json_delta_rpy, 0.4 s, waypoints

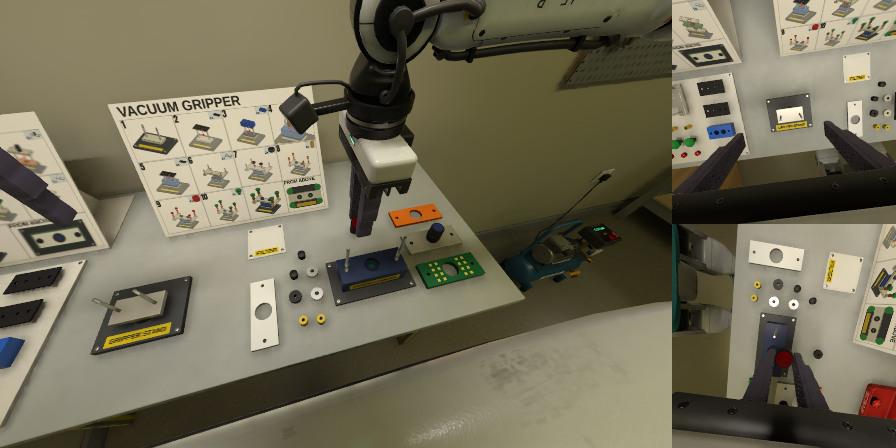R 368 -117 997, 1 1 -100, 100 0 1, 28. L 401 331 1083, 0 0 -100, 0 -100 0, 128. Base. Head -14 51. Camera 144 -19 1286, 61 -15 -78, -24 -97 0

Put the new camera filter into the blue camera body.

{"right": {"position": {"x": -21.2, "y": -30.7, "z": -58.6}, "rotation": {"roll": -0.4, "pitch": 0.7, "yaw": 0.0}, "grip": 0.00}, "left": {"position": {"x": -0.1, "y": 0.1, "z": 0.0}, "rotation": {"roll": 0.1, "pitch": 0.0, "yaw": 0.0}}, "head": {"pan": 0.0, "tilt": -0.2}}
